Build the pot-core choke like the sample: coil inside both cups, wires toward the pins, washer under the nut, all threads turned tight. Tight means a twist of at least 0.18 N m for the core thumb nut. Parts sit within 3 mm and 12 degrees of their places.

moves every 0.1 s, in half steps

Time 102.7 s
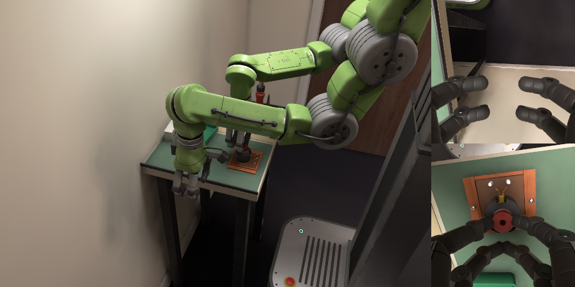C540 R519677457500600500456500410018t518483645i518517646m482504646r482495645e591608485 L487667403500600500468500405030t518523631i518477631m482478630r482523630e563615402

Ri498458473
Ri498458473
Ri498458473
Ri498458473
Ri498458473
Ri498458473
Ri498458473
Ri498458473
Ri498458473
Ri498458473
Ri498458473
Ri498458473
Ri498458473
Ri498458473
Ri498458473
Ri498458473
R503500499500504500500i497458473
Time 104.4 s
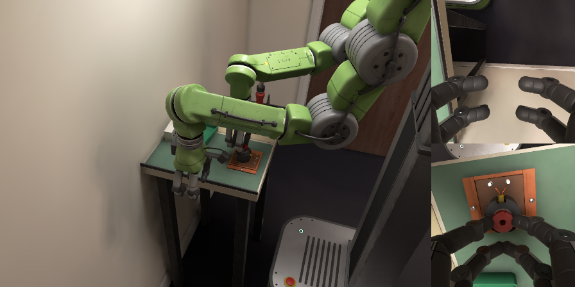C540 R519677457500600500456500410018t518483645i518517646m482504646r482495645e591608485 L487667403500600500468500405030t518523631i518477631m482478630r482523630e563615402

R503500502500514500500i497458473
R505500503500528500500i497458473
R504500505502534501500i497458473
R504500505502534501500i497458473
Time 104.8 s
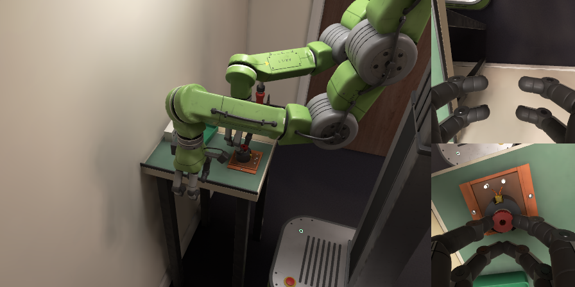C540 R519677458500600500443500418018t518483645i518517646m482504646r482495645e591609485 L487667403500600500468500405030t518523631i518477631m482478630r482523630e563615402

R505500503500522500500i497458473
Ri497458473
R502500501500504500500i497458473
Ri497458473
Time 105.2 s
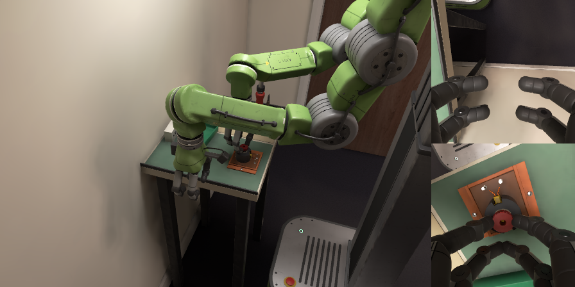C540 R520677458501600500436500423018t518483645i518517646m482504646r482495645e592609485 L487667403500600500468500405030t518523631i518477631m482478630r482523630e563615402

Ri497458473
Ri497458473
Ri497458473
Ri497458473
Ri497458473
Ri497458473
Ri497458473
Ri496458473
Ri496458473
Ri496458473
Ri496458473
Ri496458473
Ri496458473
Ri496458473
Rt502529484i496458473
Rt501523489i497466482m500467477r500531479
Rt500508497i499487496m500487494r500512495
Rt500499500i500500501m500501500r500499500
Rt500499500i500501500
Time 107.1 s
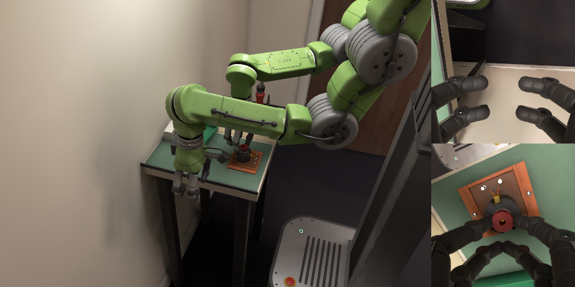C540 R519677458500600500436500423021t517481646i518518647m482506647r482493646e592609485 L487667403500600500468500405030t518523631i518477631m482478630r482523630e563615402

Rt500499499i500502499m500501499r500499499
Rt500499499i500502499m500501499r500499499
Rt500495500i500505500m500506500r500494500
Rt501487501i500512500m500518500r500482501
Ri500510500m500520500r500482501
